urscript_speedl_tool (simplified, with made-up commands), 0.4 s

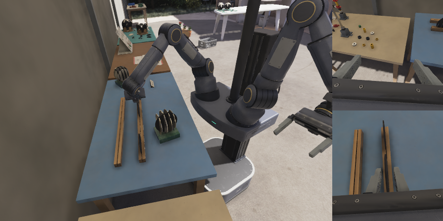R -218 549 846, -11 75 65, 99 0 16, 25. L 394 448 373, -79 47 -38, -37 13 92, 110. Base. Camera 694, -4 61 79, 100 7 0

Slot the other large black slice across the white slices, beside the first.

right: speedl(in_tool([-0.011, -0.008, 0.050, -0.01, 0.01, 0.00]), a=5)
right: rq_move(216)
left: speedl(in_tool([0.000, 0.000, 0.000, 0.00, 0.00, 0.00]), a=5)
left: rq_move(0)
set_base([0.000, 0.000, 0.000])
